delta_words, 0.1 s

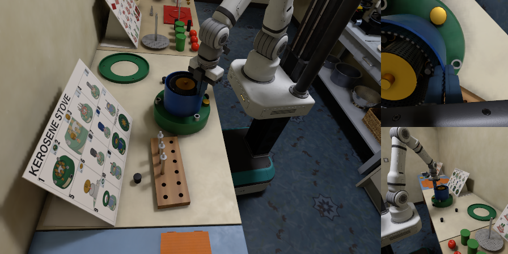R 108 553 678, -1 100 1, 77 1 -64, 2. Base. Camera 722, 9 73 67, 99 -13 0

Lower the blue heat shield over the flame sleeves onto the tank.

R right 1 down 2 open 15
